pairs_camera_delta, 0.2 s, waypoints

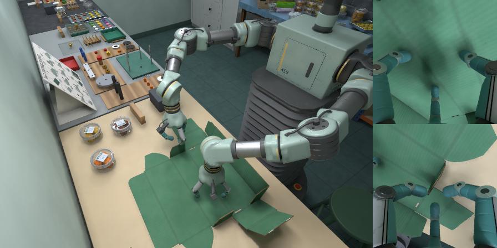R -36 65 941, 10 80 60, -48 -49 73, 30, tips 0 -23 132, 20 12 132, -20 11 132. L 91 246 859, 2 69 72, -88 36 -32, 94, tips 0 56 146, 46 -28 145, -48 -27 145. Base. Camera 805, -2 -70 -72

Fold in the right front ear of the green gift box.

R: position x=-1 y=-8 z=-8 rotation rx=+0.3 ry=+0.1 rz=-0.2 grip=+1 thumb thumb_x=+0 thumb_y=-1 thumb_z=+0 index index_x=+0 index_y=+0 index_z=+0 middle middle_x=+0 middle_y=-1 middle_z=+1 | L: position x=+5 y=+15 z=+12 rotation rx=+0.2 ry=+0.2 rz=-0.4 grip=+4 thumb thumb_x=+0 thumb_y=+1 thumb_z=+0 index index_x=+3 index_y=-1 index_z=+1 middle middle_x=+0 middle_y=-1 middle_z=+2 | base forward=+0 left=+0 turn_left=+0.1
